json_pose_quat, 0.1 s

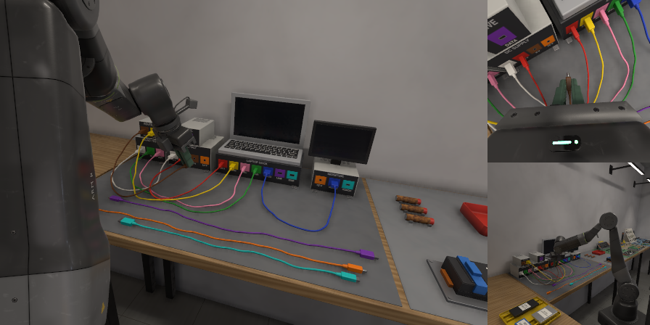R 541 264 80, 43 -6 -90, -13 -99 0, 10. Base. Camera 27 -227 392, 79 46 -40, 53 -85 6
{"arm": {"position": [0.541, 0.264, 0.080], "rotation": [0.015, 0.973, -0.064, 0.222], "gripper": 0.010}, "base": [0.000, 0.000, 0.000]}

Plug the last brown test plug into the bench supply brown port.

{"arm": {"position": [0.559, 0.289, 0.080], "rotation": [-0.004, 0.974, 0.012, 0.225], "gripper": 0.000}}
